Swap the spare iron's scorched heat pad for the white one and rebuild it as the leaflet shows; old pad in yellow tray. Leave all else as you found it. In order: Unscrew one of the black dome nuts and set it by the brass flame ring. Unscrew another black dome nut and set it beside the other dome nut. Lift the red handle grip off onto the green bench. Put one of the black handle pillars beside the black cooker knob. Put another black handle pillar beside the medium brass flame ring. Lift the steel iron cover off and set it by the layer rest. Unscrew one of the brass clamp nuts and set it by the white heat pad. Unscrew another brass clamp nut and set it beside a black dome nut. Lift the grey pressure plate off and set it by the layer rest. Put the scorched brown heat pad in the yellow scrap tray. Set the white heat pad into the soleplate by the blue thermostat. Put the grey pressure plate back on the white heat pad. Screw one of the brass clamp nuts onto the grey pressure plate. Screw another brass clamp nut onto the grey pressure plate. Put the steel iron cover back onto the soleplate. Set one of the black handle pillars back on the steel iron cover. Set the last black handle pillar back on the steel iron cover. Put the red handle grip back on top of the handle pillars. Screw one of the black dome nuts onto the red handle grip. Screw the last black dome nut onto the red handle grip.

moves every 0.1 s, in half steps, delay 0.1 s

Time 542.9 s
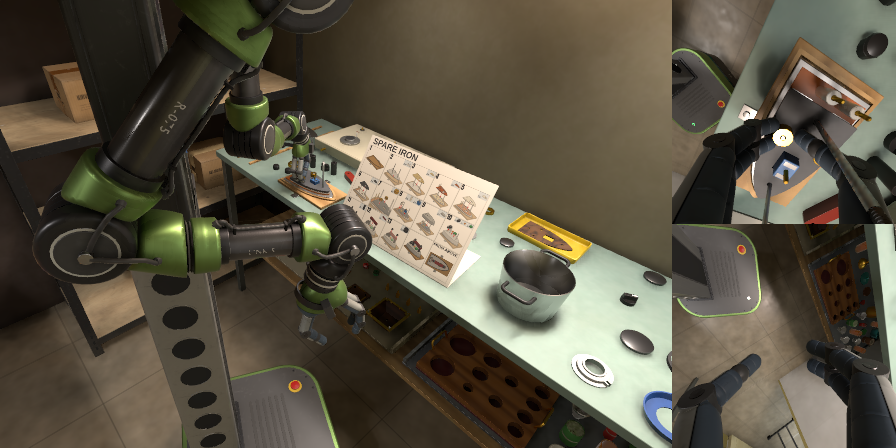C536 R509656378529595511589469534050t500466646i512532647m488532647e431577347 L477681570499600499536501593015t500518644i512487646m488485647e454601473

L502500500500590498500t500490496i500510496m500512495
L502498498500610498500i500508497
L504498498500622498500m500511496
L504498498500630498500i500506498
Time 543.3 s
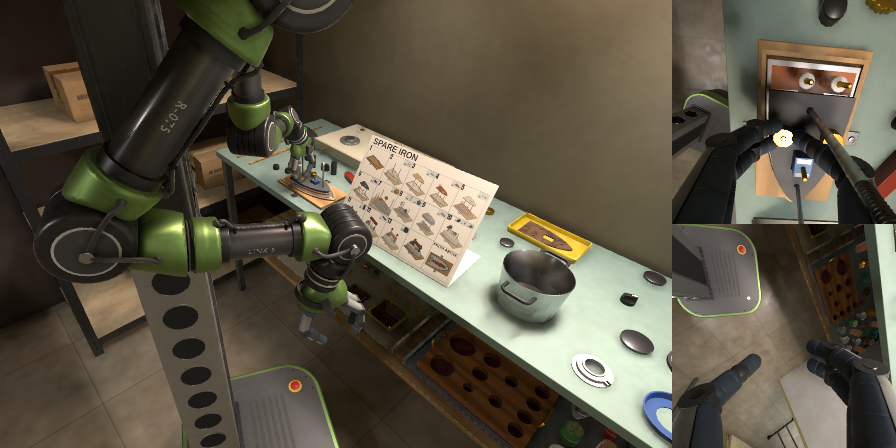C536 R509656378529595511589469534050t500466646i512532647m488532647e431577347 L477681570499600499584502555012t500517644i512490645m488486646e455601478

L504498498500618498500t500489496
L502498496500580498500
hold
hold
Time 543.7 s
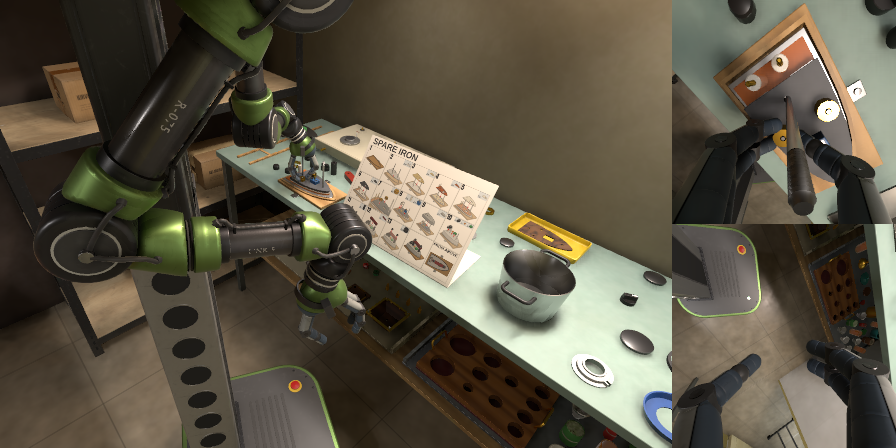C536 R509656378529595511589469534050t500466646i512532647m488532647e431577347 L477681570499600500600501503012t500517644i512489645m488486646e455600487

hold
L500498498
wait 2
Lt500494498i500505498m500508497
L500498498500492500500t500499500i500501500m500502500
L500498498500456502500t500501500i500499500m500499500
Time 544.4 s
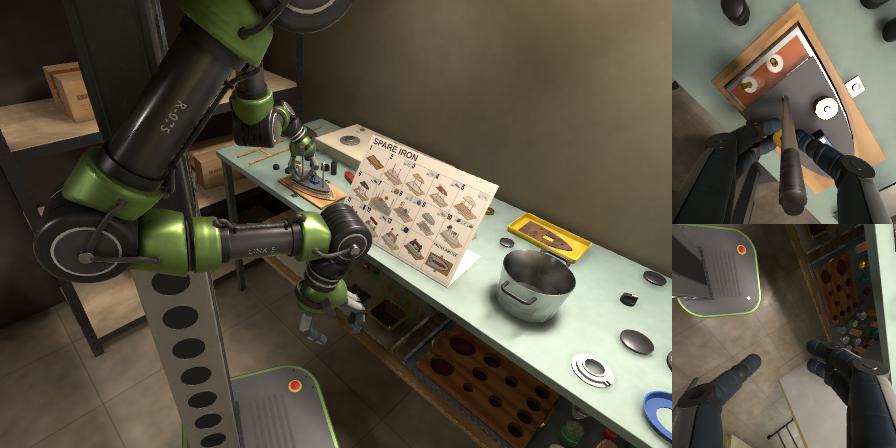C536 R509656378529595511589469534050t500466646i512532647m488532647e431577347 L478681570500600500600500503013t500517644i512489646m488486646e455600487

L500500498500412502500t500502500i500498500m500498500
L500500498500382502500
L500500498502370500500
L500498500502378500500
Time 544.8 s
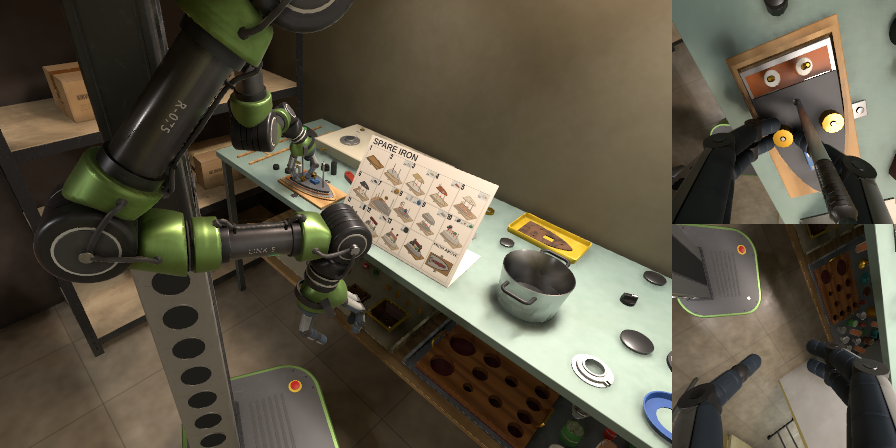C536 R509656378529595511589469534050t500466646i512532647m488532647e431577347 L477681570498600498587502550017t500519644i512487646m488483647e455601478

L500498500504388500500
L502498504504408498500t500503502i500498501m500505500
L502498502504442498500
Lt500503501m500505500
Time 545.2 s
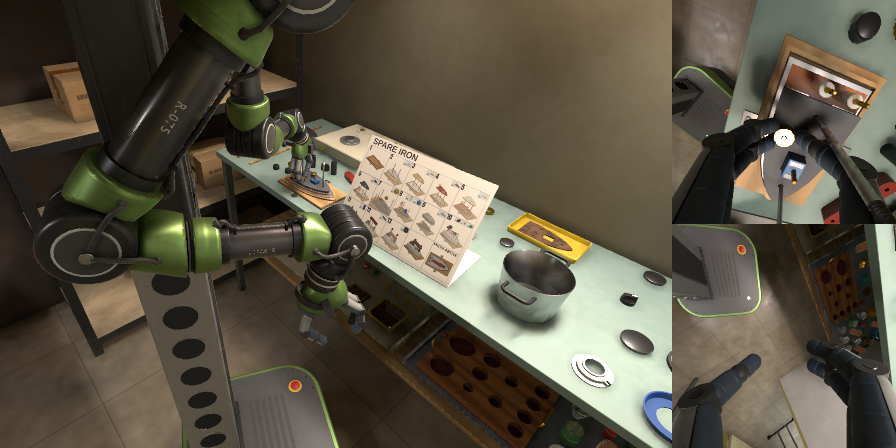C536 R509656378529595511589469534050t500466646i512532647m488532647e431577347 L477681570500600498540502592019t500521645i512486646m488484647e454601473

L500498502502494500500t500497499i500503499m500503498
L500500502500514502500t500491497i500507498m500507497
L500500500500546502500t500486495i500511496m500510495
L502500500500576500500m500510496
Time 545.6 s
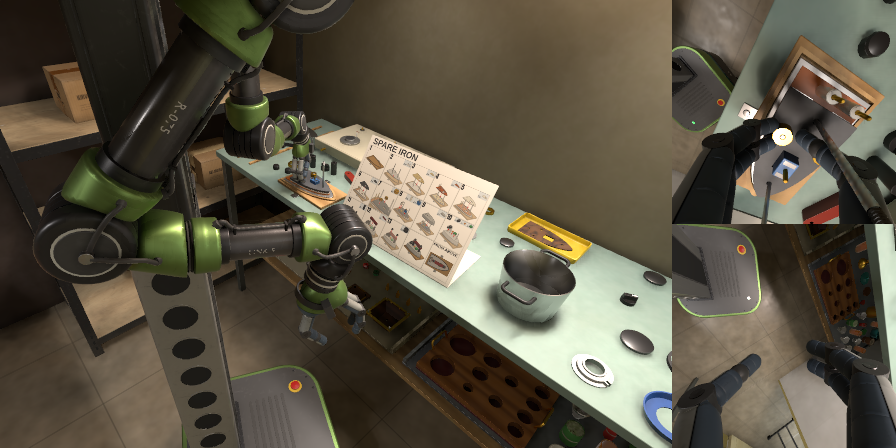C536 R509656378529595511589469534050t500466646i512532647m488532647e431577347 L477681570500600499536501593017t500520645i512486646m488485647e454601473

L502498502500602498500i500509497m500510497
L502498500500618498500t500494498i500506498m500507498
L502498500502626498500
L502498500502630498500
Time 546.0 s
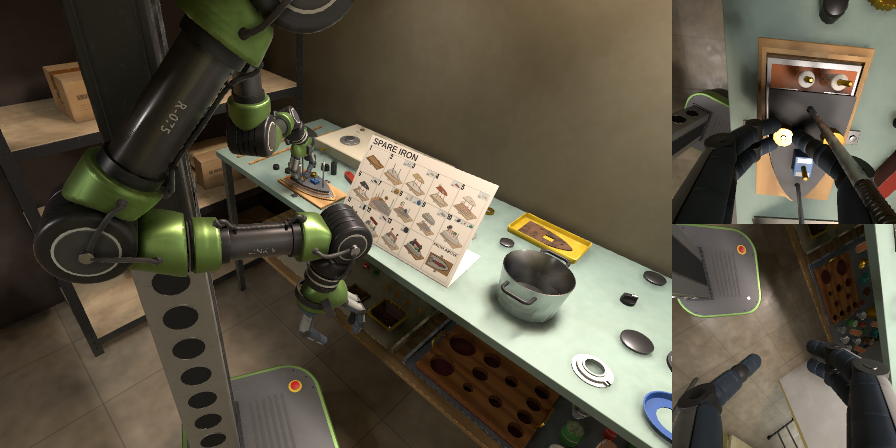C536 R509656378529595511589469534050t500466646i512532647m488532647e431577347 L477681570498600499584502554012t500517644i512488646m488487646e455601480

L502498500500600498500t500497499i500503499m500503499
L502498500500558498500t500500499i500499500m500499500
L502498500500490498500t500502500i500498500m500498500
L500498500500430500500
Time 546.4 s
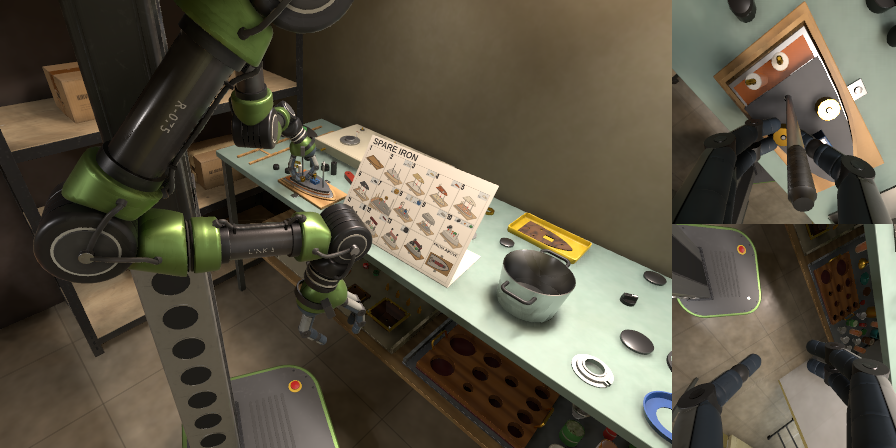C536 R509656378529595511589469534050t500466646i512532647m488532647e431577347 L478681570499600500600501504014t500518644i512487646m488485647e455601486

L500498500500388500500
L498500500500372500500
L500500500500376500500
L500498500502386500500
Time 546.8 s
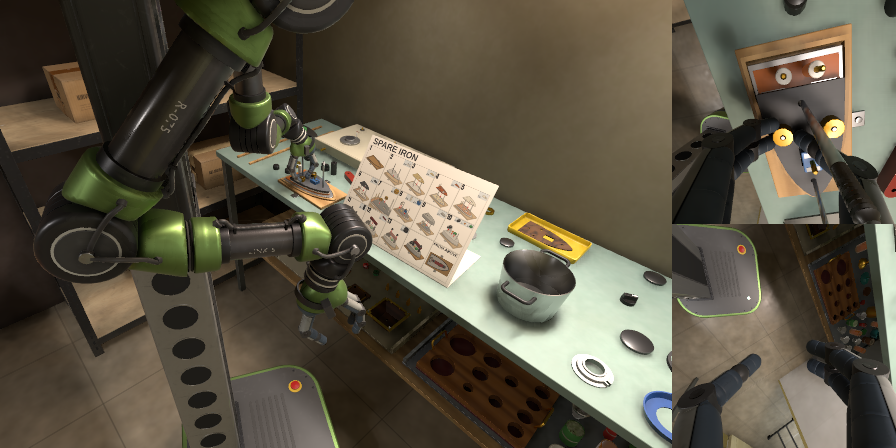C536 R509656378529595511589469534050t500466646i512532647m488532647e431577347 L477681570499600499584502554017t500519644i512486646m488484647e455601479

L502498502502402500500t500500502i500503501
L502498502504434500500t500499502i500504501
hold
Lt500496500i500500499
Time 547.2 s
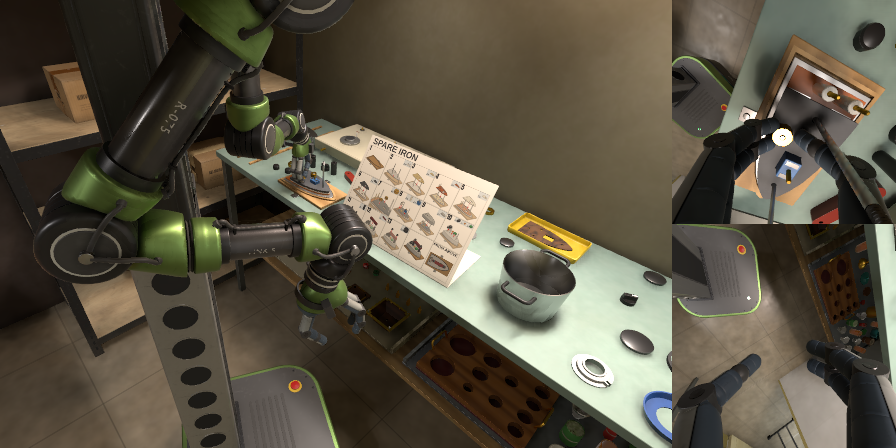C536 R509656378529595511589469534050t500466646i512532647m488532647e431577347 L477680570500600499536501593017t500519645i512487647m488483647e454601473

L502500500500506500500t500495500i500499499m500501500
L502500498498536500500t500495500
L500500498498568500500t500498499i500505499m500503499
L502500496500594500500t500494497i500511497m500508497
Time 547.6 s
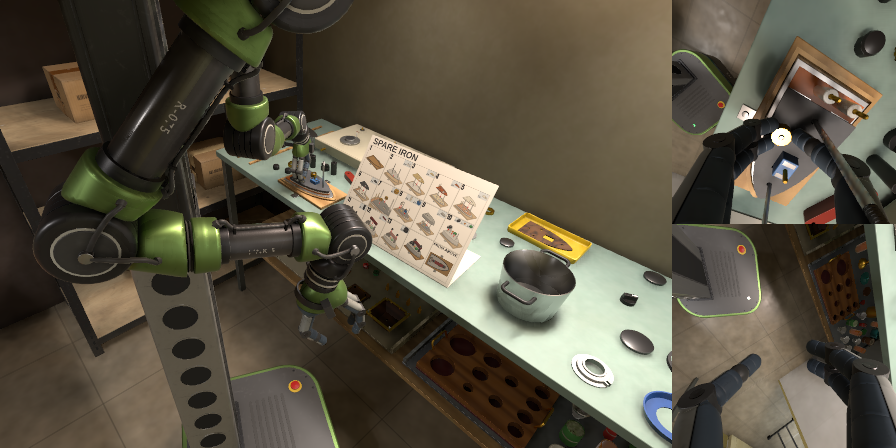C536 R509656378529595511589469534050t500466646i512532647m488532647e431577347 L477680570499600499544501590015t500516646i512485647m488483647e455601474

L502500498500612498500t500491495i500512496m500509496
L502500498500624498500t500491496i500508497m500507497
L502500498500630498500m500506498
L502498498500612498500t500495499i500504499m500503500
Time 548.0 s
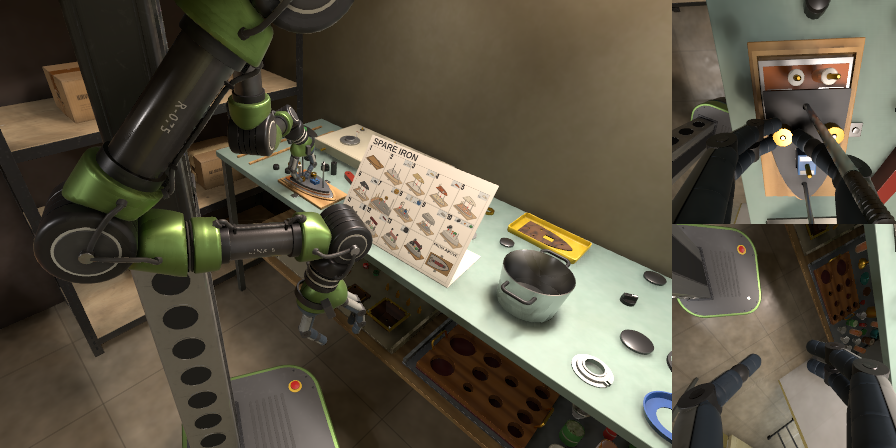C536 R509656378529595511589469534050t500466646i512532647m488532647e431577347 L477681570499600499590502543012t500516645i512489646m488486646e455601482

L502498498500572498500t500499500i500501500m500500501
L500498500500512498500t500501500i500499500m500499500
L500500500500448500500t500503500i500497500m500498500
L498500500500400500500t500503500m500497499
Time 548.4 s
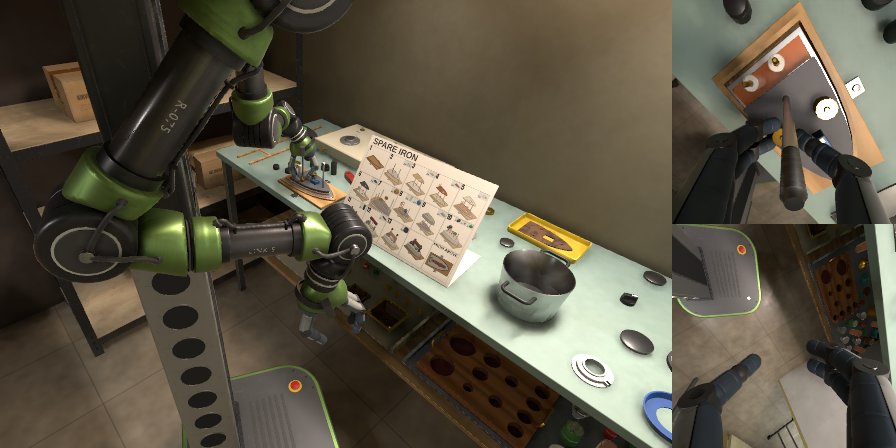C536 R509656378529595511589469534050t500466646i512532647m488532647e431577347 L478681570499600500600501505014t500517645i512488647m488484647e455600486

L498500500500376500500
L500498500500374500500t500502500i500498500
L500500502502382500500m500501500
L500500502502394500500t500500501i500502500m500500501
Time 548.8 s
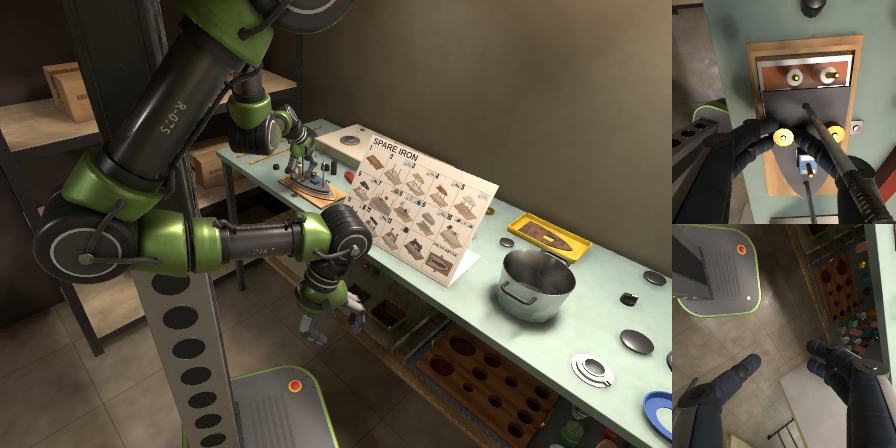C536 R509656378529595511589469534050t500466646i512532647m488532647e431577347 L477681570499600498570502571019t500520645i512485647m488482646e455601475

L502500502504424500500t500496501i500505500m500503501
L502498502502458500500m500504501
Lt500495500i500501500m500505500
L502500500500498500500t500494499i500500499m500500499
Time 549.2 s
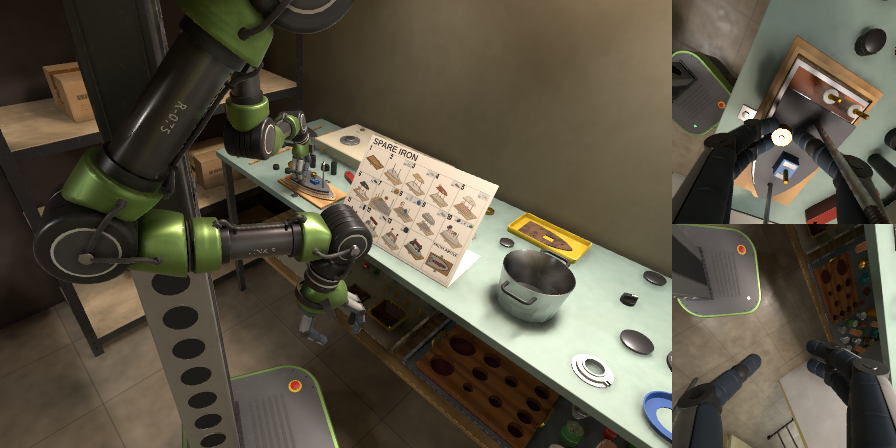C536 R509656378529595511589469534050t500466646i512532647m488532647e431577347 L477680570500600499536501593016t500518646i512486647m488483647e454601473

L502500500500526500500t500495498i500505498m500504498
L502500498500558500500t500491496i500510496m500509497
L502500498500586500500t500487494i500515495m500513496
L502500498500608500500t500486494
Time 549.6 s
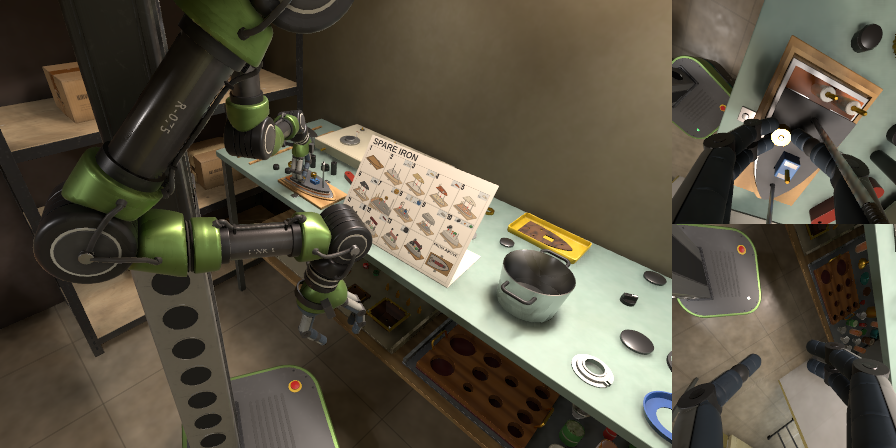C536 R509656378529595511589469534050t500466646i512532647m488532647e431577347 L477681570499600499547501588014t500516646i512487647m488483647e455601474

L502500496500622498500i500510496
L502500496500630498500
L502498496500622498500m500512496
L500498496500584498500
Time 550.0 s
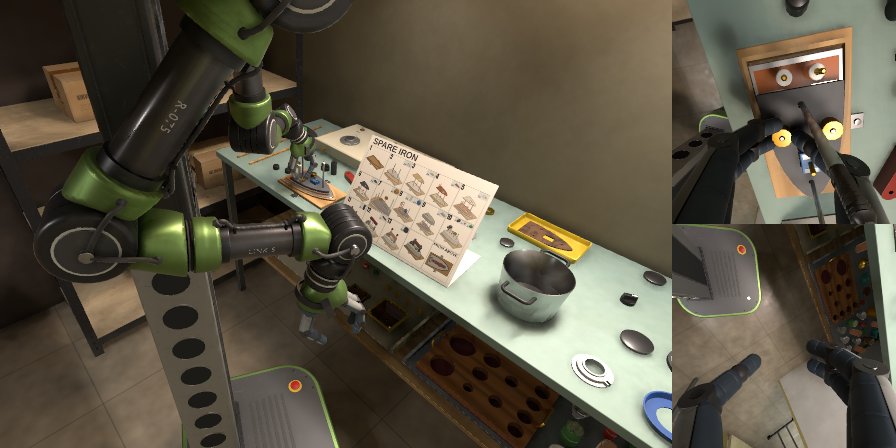C536 R509656378529595511589469534050t500466646i512532647m488532647e431577347 L478681570499600500596501530011t500515645i512490646m488485647e455601484

hold
hold
hold
hold
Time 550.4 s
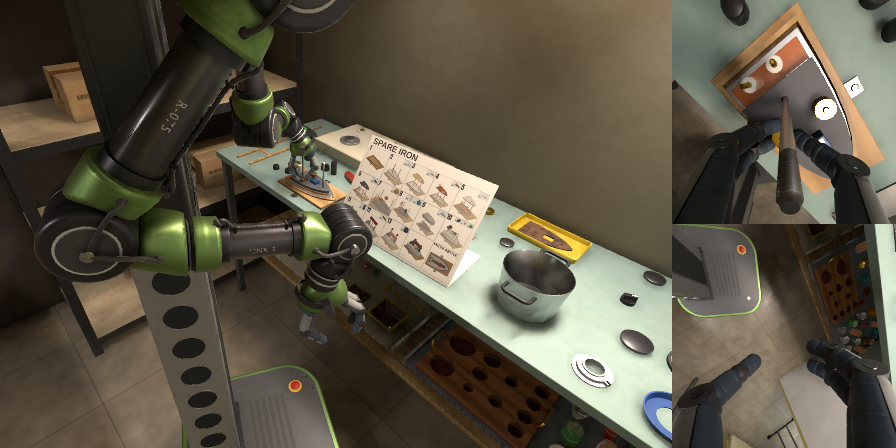C536 R509656378529595511589469534050t500466646i512532647m488532647e431577347 L478681570500600500600500503011t500515645i512490646m488485647e456600487

L500498498500500500500
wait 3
Lt500489496i500507498m500510497
L500498496500492502500t500496499i500503499m500504499
L498500496500456502500t500501500i500499500m500499500
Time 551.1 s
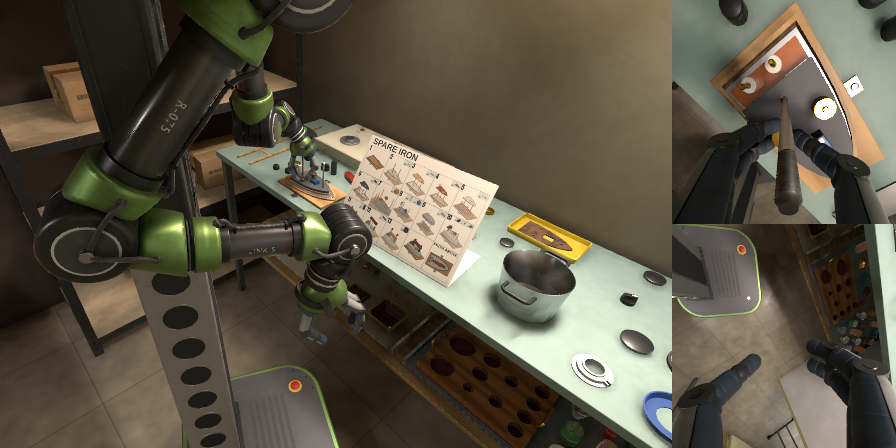C536 R509656378529595511589469534050t500466646i512532647m488532647e431577347 L478681570500600500600500503012t500516645i512489647m488484647e456600487

L498500496500412502500t500502500i500498500m500498500
L498500498500380500500t500503500i500497500m500497500
L500500498500370500500t500503500i500496500m500497500
L500500498502376500500
